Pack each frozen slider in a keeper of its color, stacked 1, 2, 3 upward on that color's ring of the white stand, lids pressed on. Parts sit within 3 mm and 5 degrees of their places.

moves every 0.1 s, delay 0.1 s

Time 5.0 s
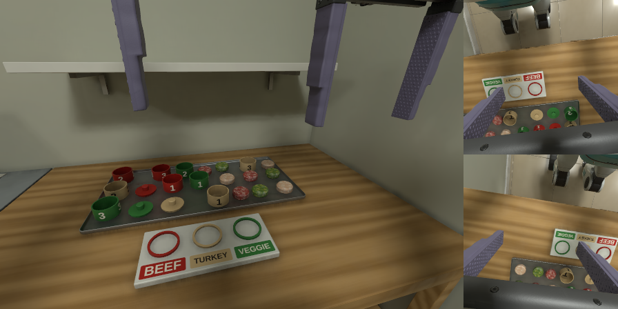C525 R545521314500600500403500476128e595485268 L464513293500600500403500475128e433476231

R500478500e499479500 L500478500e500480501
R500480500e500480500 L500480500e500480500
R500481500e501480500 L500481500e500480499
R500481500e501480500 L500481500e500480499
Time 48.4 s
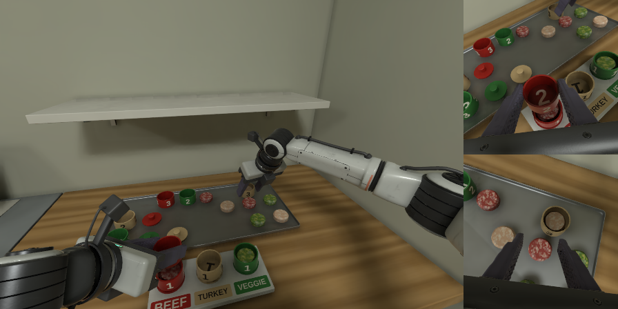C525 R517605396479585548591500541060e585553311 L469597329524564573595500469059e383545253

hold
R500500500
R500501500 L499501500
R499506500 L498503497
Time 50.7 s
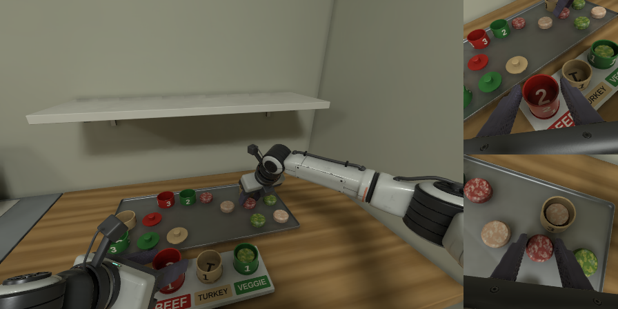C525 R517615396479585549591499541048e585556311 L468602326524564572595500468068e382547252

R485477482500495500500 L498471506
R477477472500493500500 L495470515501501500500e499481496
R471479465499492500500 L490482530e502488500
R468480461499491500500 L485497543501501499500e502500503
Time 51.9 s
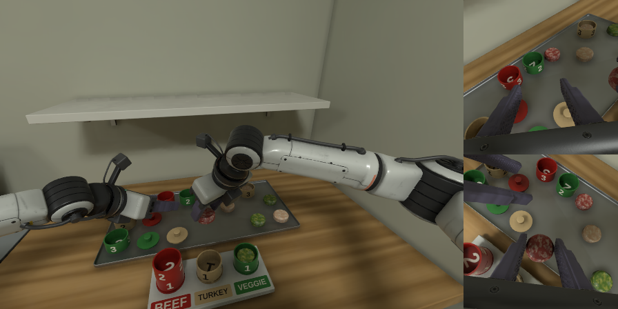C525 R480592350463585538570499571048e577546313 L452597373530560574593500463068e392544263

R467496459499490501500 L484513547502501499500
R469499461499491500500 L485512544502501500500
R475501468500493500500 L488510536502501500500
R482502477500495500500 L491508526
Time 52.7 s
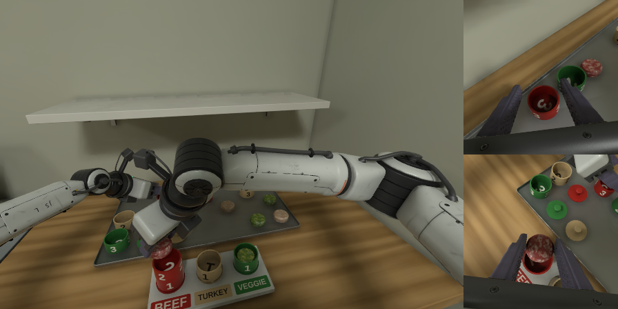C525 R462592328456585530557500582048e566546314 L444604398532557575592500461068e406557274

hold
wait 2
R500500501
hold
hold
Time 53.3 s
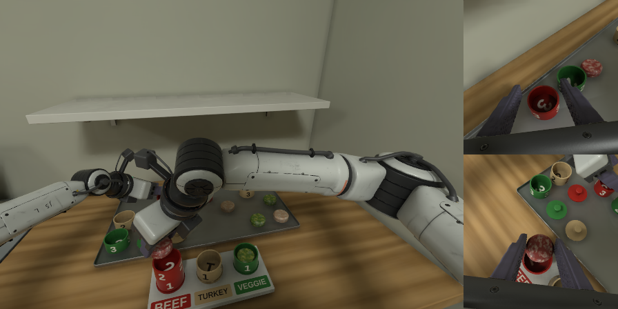C525 R462592328456585530557500582048e566546314 L444604398532557575592500461068e406557274

hold
R504502496 L500505500
R508504493 L501511500
R509506494 L501513500
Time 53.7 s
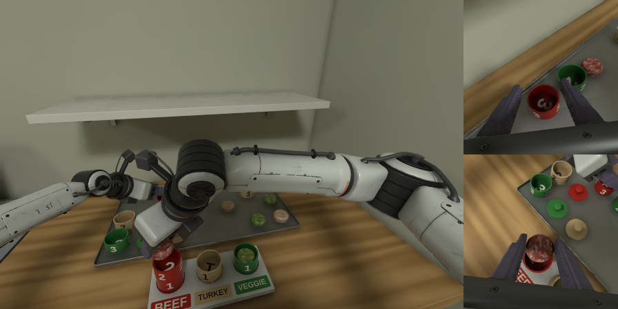C525 R464593327456584531557500582048e568546314 L444606398532557575592500461068e407558274

R506507496 L500513500
R503509498499500499500 L500512500
R501509499e500500500 L500510501
R500508500 L500508500
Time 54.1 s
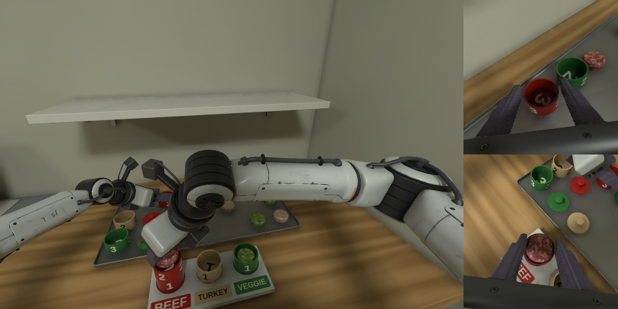C525 R466596325457585530557500582048e569548314 L444611398532557575592500461068e408561274

R500507500 L500505500
L500502500
hold
hold
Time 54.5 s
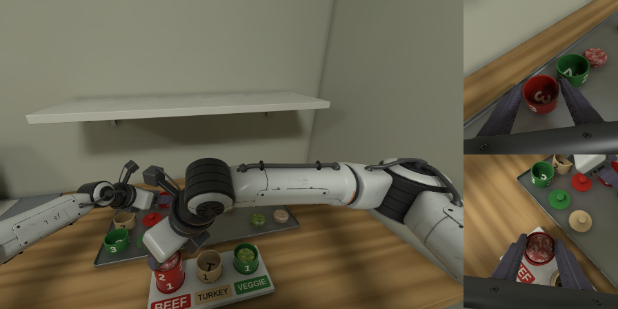C525 R466598325457585530557500582048e569548314 L444613398532557575592500461068e408562274

R500500500500500500510 L500500500500500500489
R499500500500500500509
hold
R500500500
R501499501
R503492505500501500500
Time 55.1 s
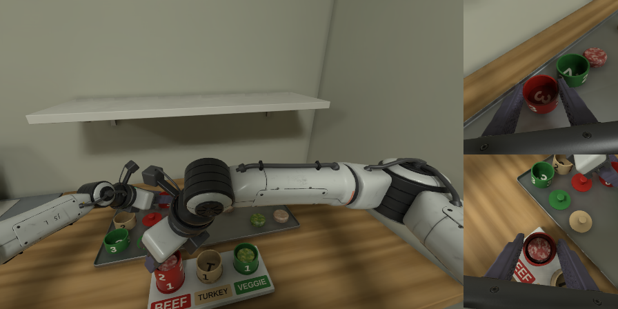C525 R465598326457585530557500582057e569548314 L444613398532557575592500461059e408562274

R505486511500502500500 L500498499
R511489523500505500500 L501490496
R517496535500509500503 L503480491
R521502543501511500500 L507475480
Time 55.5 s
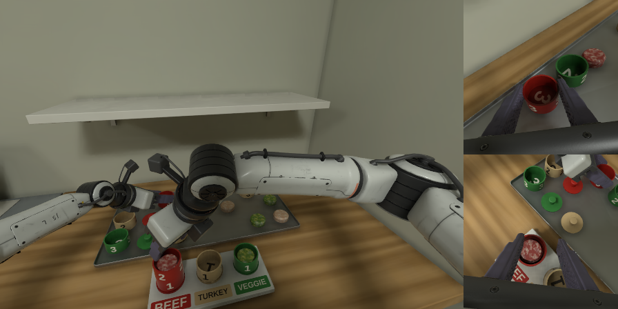C525 R469594333459585532562500579057e572547314 L444610397532557575592500461059e405558273

R522505545501511500500 L512475468500499500500
R523507546500512500500 L515478458
R523508546500512500500 L517480453499499500500
R523510546501512500500 L518482451499498500500e476481476
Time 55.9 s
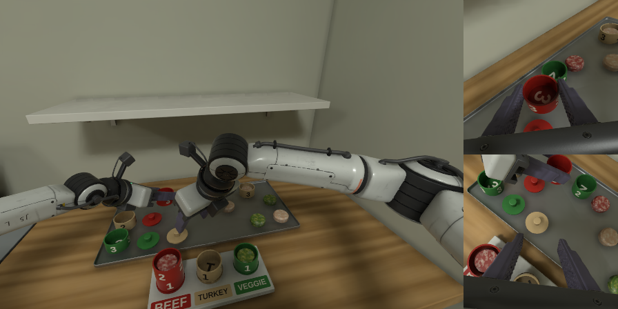C525 R479596353465585539574500567060e576548313 L450600382531557576593500462059e393545264

R523510546501512500500 L518482451e479490478
R522510546500511500500 L518484451500499500500e482496480
R521510545500511500500 L519486451500499500500e485497482
R521511543501511500500 L519489450499498499500e488497484
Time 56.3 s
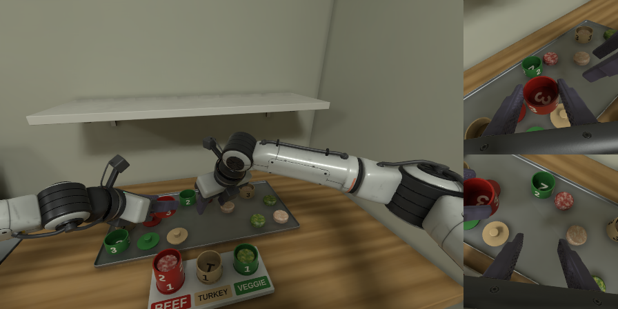C525 R489602373472585544585500553060e576551313 L457593360529557577594501465059e385542255

R520510540501510500500 L518490450e490499486
R516508533501509500500 L518493452500499500500e493500490
R511505525501507500500 L517497455500499501500e495500494
R507503513 L514501463500499500500e499501498
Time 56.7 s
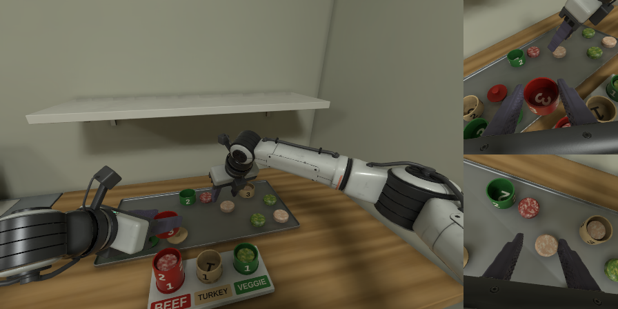C525 R496605389479585548592500540060e572552314 L465589339527557578594500467059e381542251

L510503473
L505502485
R499500500 L502501495
hold
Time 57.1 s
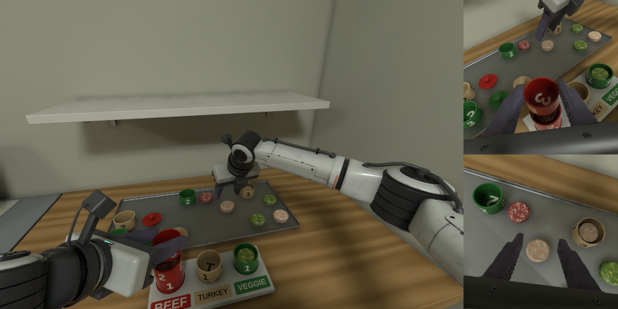C525 R498606391480585549592500539060e572552314 L469589329527557578595500468059e381542250

hold
hold
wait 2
R499499499
hold
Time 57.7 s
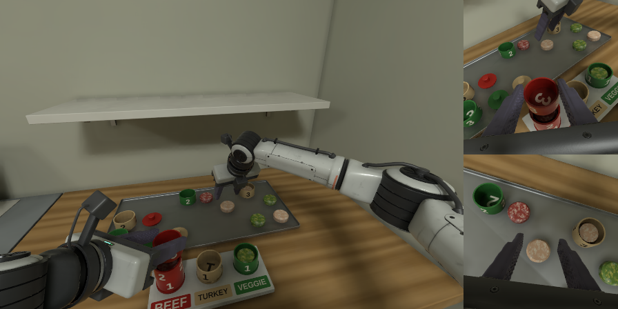C525 R497606391480585549592500539060e572552314 L469589329527557578595500468059e381542250

hold
hold
R500506500 L499499497
R500512500 L498500493
R501516500 L498502493500499500500
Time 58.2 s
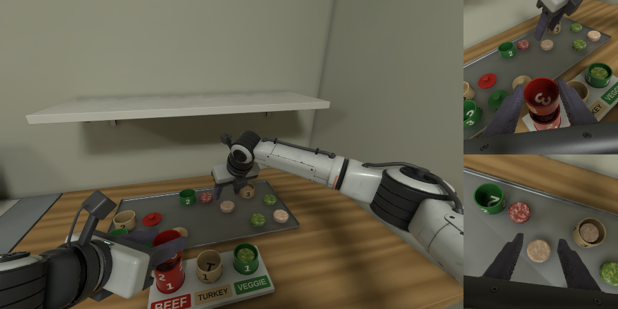C525 R497607391480585549592500539060e572553314 L469589328527557578595500467059e380542249

R501516500 L498505495
R501514500 L499507498
R500512500 L499507499
R500509500 L500506500
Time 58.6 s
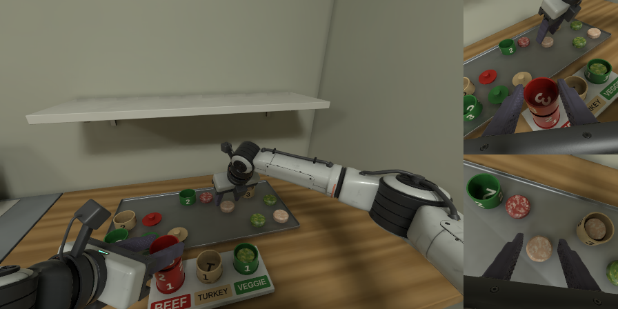C525 R498613391480585549592500539060e572556314 L468591326526557578595500468059e380544249

R500506500 L501505500
hold
hold
R499500500500500500484 L500502500499500500509
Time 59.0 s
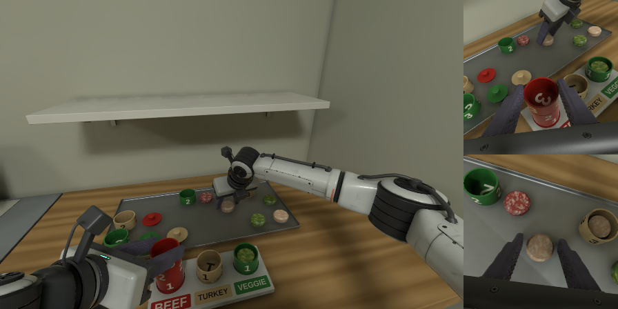C525 R498616391480585549592500539060e572557314 L468593326526557578595500468059e380545249

hold
hold
hold
hold
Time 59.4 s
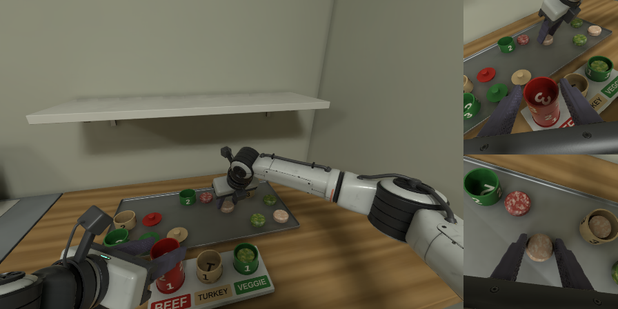C525 R497616391480585549592500539048e572557314 L468593326526557578595500468068e380545249

hold
R501500501500500500495 L500497500
L500489500
R500500500 L500481503
L499485517e504487504
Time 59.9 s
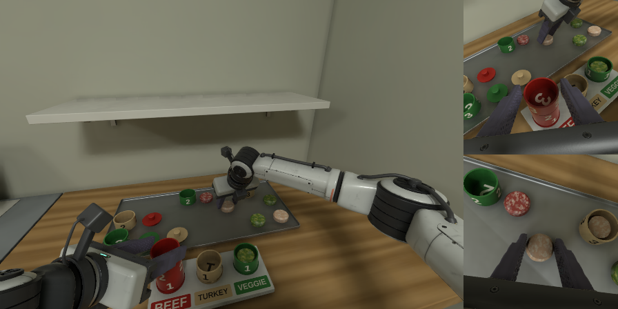C525 R498616391480585549592500539048e572557314 L468591326526557578595500468068e380544249

R500498499 L497493533499499501500e508490511
R499491497500499500500 L496502543498498501500e512497517
R498482492500497500500 L497507546e516500520
R495477479500493500500 L497511547499498500500
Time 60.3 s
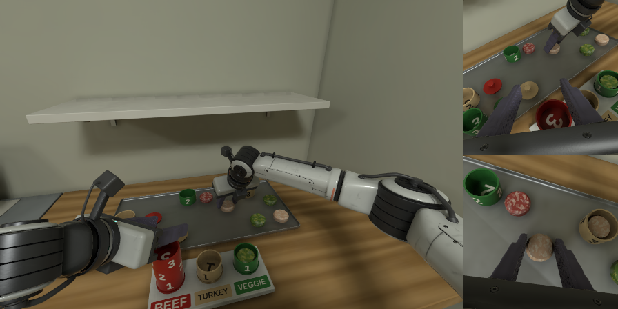C525 R497613390479585549592500540048e573555313 L467588341524559577595500470068e385540256

R492478466500489500500e520490497 L496512547499498501500
R490481458499486500500e521491496 L496513547499498501500
R488484453499484500500e519491496 L496514547499498500500
R488487450499483500500 L496515547499498500500
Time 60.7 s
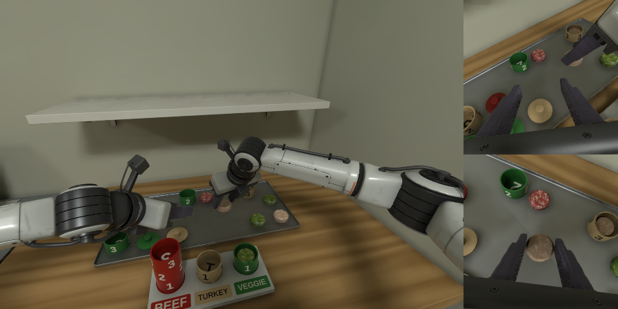C525 R494604375471585545583500555048e582551312 L466594362522561576596500472068e394542265

R488489449499483500500 L496515547499498501500
R488491449499482500500 L496515547499498501500
R487493449499482500500 L496514547499498500500e533506521
R487497450499483500500 L496513545499498500500e536510521
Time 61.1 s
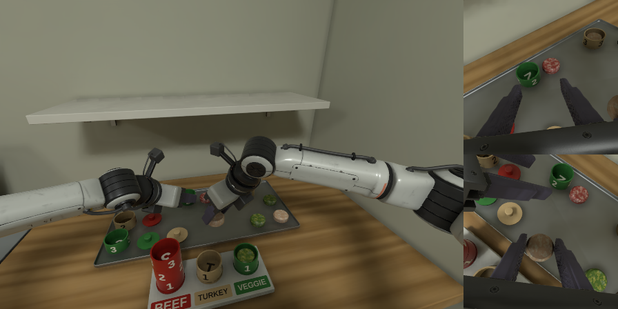C525 R488599353460585536566500575048e588550310 L464600383519563575597500475068e407546275

R489500454500484500500 L497511543499498501500e538514519
R491502462499487500500 L497511535e537515516
R494504472499490500500 L498507526
R496502484 L498504514500499500500
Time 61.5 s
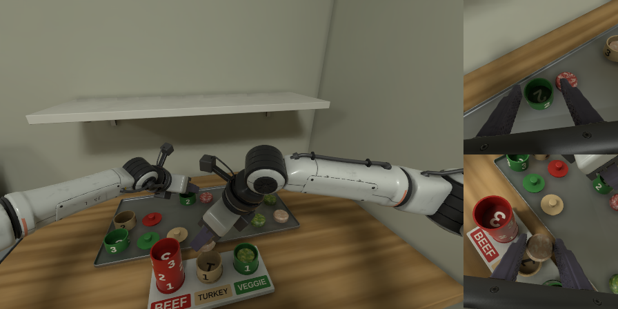C525 R484599336454585527551500586048e589550310 L463603398518564574597500477068e419550281

hold
hold
hold
hold
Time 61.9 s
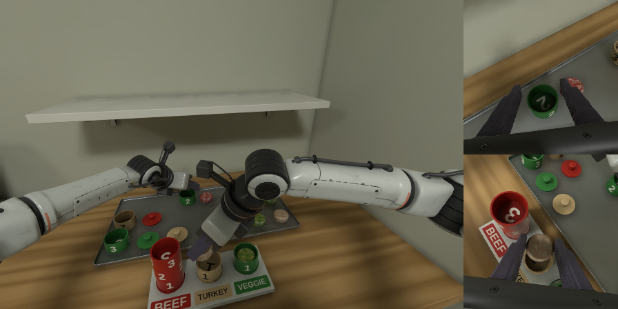C525 R484599332453585525547500588048e590551310 L462604402517564575597500478068e424552282

hold
R505502498 L500505500
R509504495 L500511500
R509506495 L500513500
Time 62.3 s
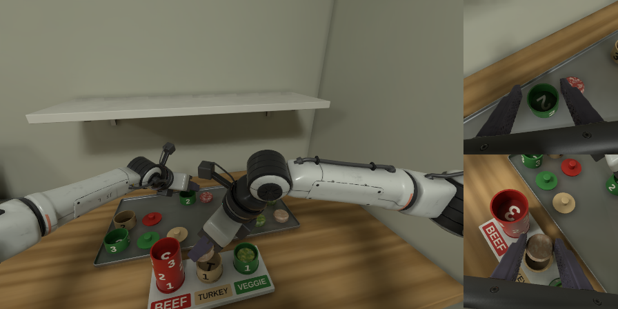C525 R485600331453585525547500588048e592551309 L462607402517564574597500478068e424553282

R507508497 L500512500
R504510499 L500511500
R501510499 L500511500
R500508500 L500508500
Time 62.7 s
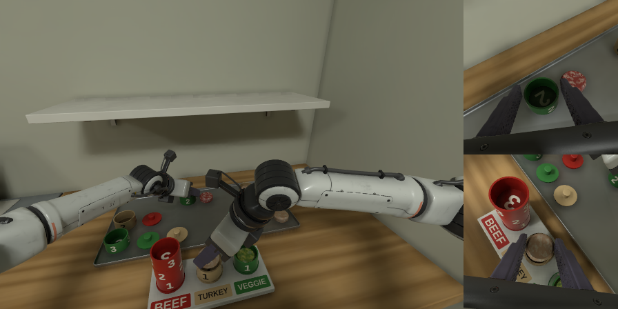C525 R487604330453585525547500588048e594553308 L462612402517564574597500478068e425556282

R500506500 L500504500
R500504500 L500502500
hold
hold
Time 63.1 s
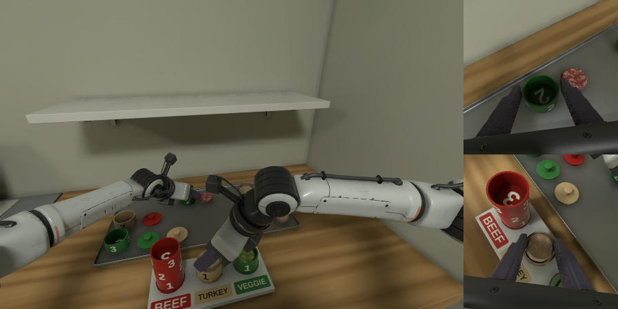C525 R487606330453585525547500588048e594554308 L462613402517564575597500478068e425556282

R500500500500500500510 L500500500500500500489
R500500500500500500509
hold
hold
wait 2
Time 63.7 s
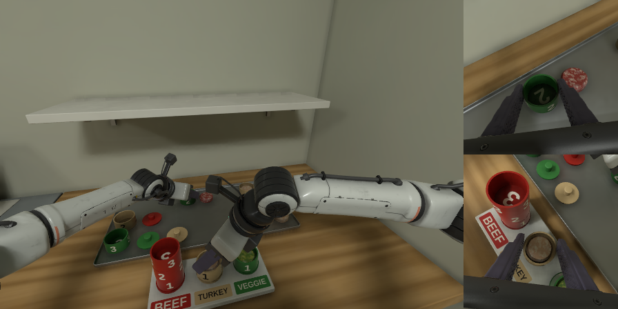C525 R487606330453585525547500588057e594554308 L462613402517564575597500478059e425556282

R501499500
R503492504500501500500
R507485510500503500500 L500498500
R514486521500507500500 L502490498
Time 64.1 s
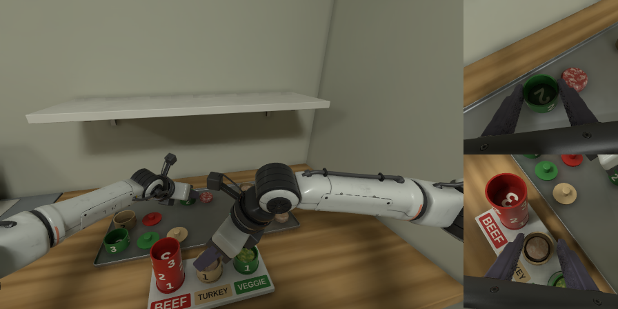C525 R489603332454585526549500587057e595553307 L463613402517564575597500478059e425556282

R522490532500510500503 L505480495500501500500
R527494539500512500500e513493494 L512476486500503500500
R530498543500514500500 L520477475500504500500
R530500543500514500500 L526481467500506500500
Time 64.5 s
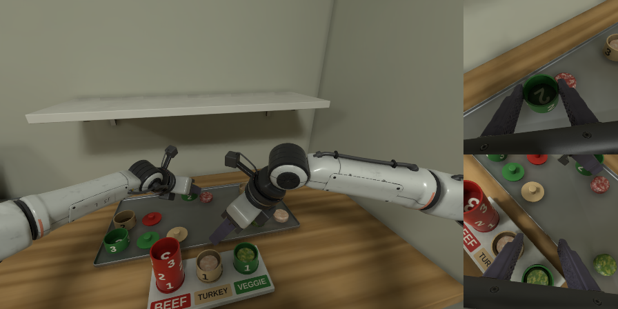C525 R500599348459585533563500577060e599550305 L468603396520564574597500474060e419549280

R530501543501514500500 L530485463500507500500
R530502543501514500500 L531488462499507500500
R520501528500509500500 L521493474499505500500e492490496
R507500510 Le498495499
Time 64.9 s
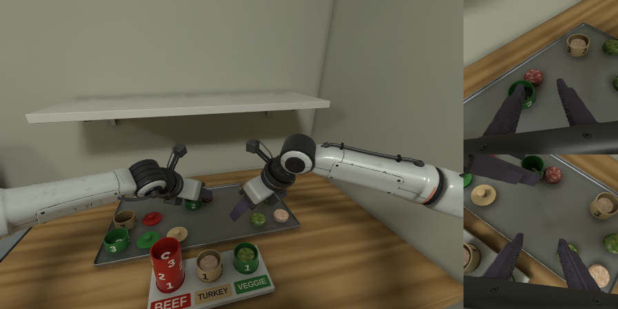C525 R511600365465585540576501565060e601551304 L479598381526564572594500466057e412543277

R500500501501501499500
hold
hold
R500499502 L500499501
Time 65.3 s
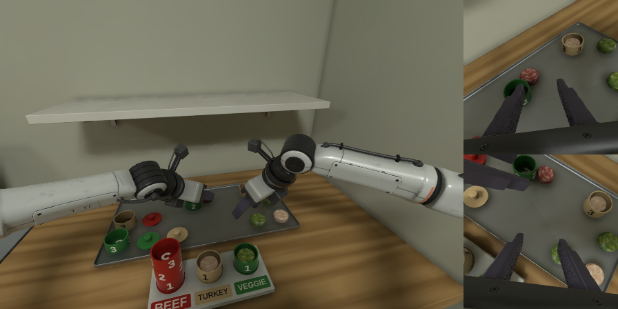C525 R512601365466585541577500564060e601551304 L479599381526564572594500465057e412543277

R498494510501502501500 L496495505499498500500
R496489520503505503500 L492492510498495501500
R494489532505507504500 L489495515497493501500
R492493541507509505500 L486502519496491501512
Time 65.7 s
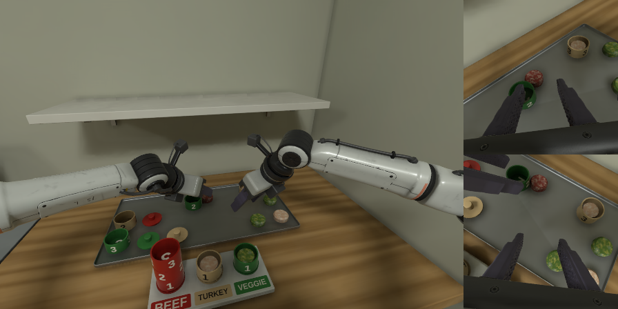C525 R510597374466582546581500559060e598551306 L476596385521567572596500471057e415542279

R491502545508510505500 L484512521496490501500
R491508545508509505500 L484519520496490501500
R493511537507508504500 L487519516497492501500
R495511526506506503500 L491514512498494501500
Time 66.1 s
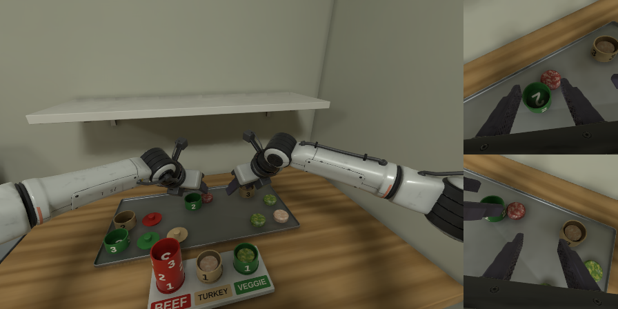C525 R507599390468575558587500549060e592553309 L470602393512571570599499484069e423545281

R497507513 L495507507
R499502504
L499500500500500500500
R500500500
hold
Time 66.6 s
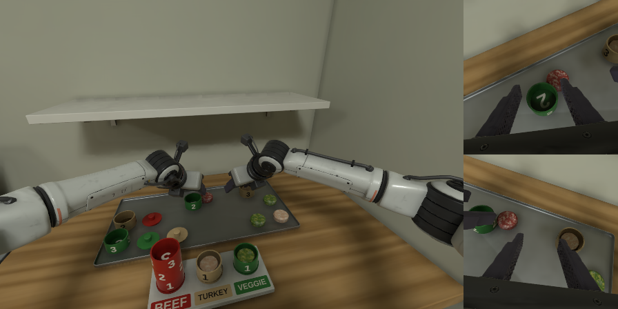C525 R505601395468572562589500546060e588556310 L469605395509572569599500487069e427548283

hold
hold
L500506500
L500513500
L500517500
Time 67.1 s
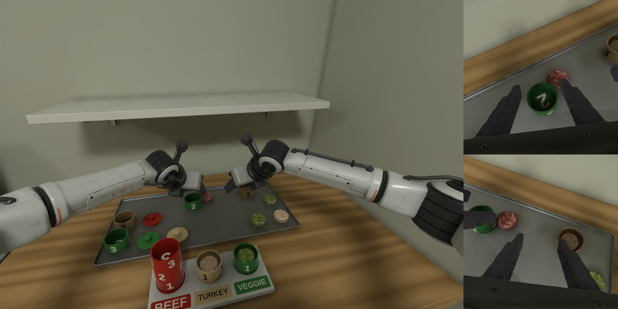C525 R506601395468572562589500546060e588556310 L468607395509572569599500487069e428549283

L500515500
L501512500
L501508500
L500504500
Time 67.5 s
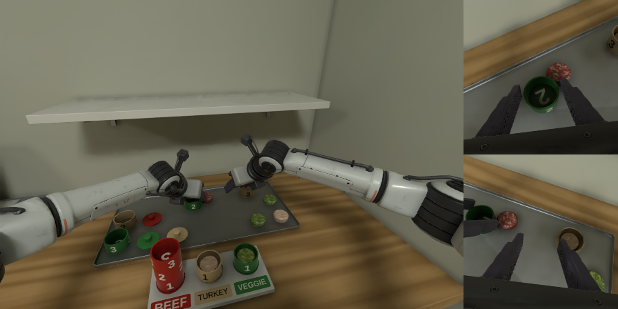C525 R506601395468572562589500546060e588556310 L469613395509572569599500487069e428552283

hold
hold
L500500500500500500488
hold
hold
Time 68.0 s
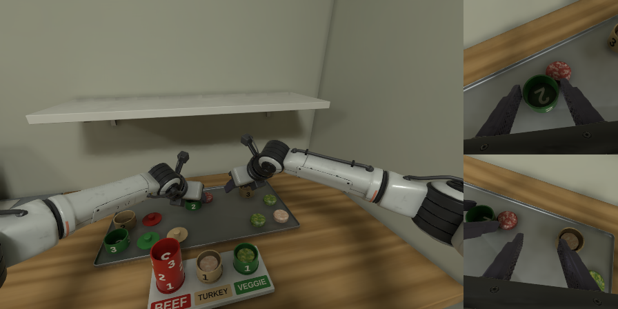C525 R506601395468572562589500546060e588556310 L469613395509572569599500487059e428552283

hold
R501500500 L500499499
R503497501 L502490498
R507494502 L504480495500501500500
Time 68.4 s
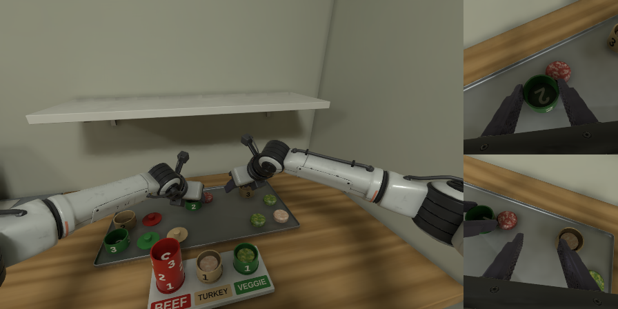C525 R506601396468572562589500546060e588556310 L469612395509572569599500488059e428551283

R511491503500501500500 L512475485500504500500
R514490503 L520475475500506500500
R516490504 L527478467500508500500
R519491504 L531483462500510500500e483481493
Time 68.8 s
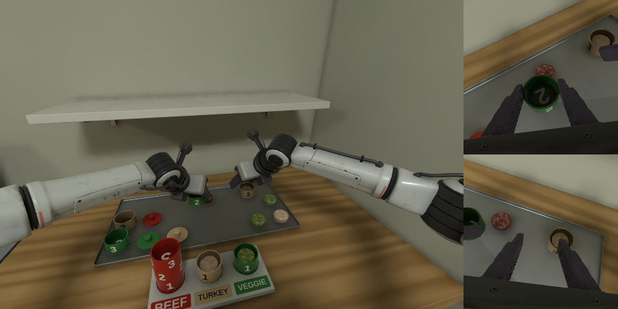C525 R512596397469572562589500545060e592554309 L477601385514572568598500479059e421543281

R520494505 L533487460499511500500e486483493
R521496505 L533490459499511500500e489487494
R521499505 L534493458499510500500e492490495
R521501505 L534495458499510500500e496492497
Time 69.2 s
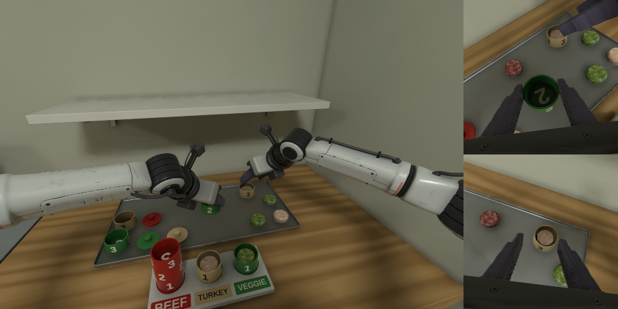C525 R521594399469572562589500545060e597553306 L491596367525572565593500464059e416537278

R520504505 L534497459500511500500e498493498
R517506504 L534499459500511500500
R514507503 L533501460499510500500
R510505503 L531502462499510499500
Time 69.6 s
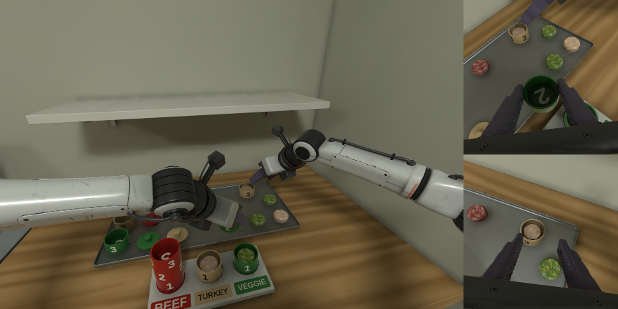C525 R528596401469572562589500545060e600554305 L504596351533572561588501452059e415535277

R506503502 L525504469500508499500
L518505478500506500500
L510503488
hold
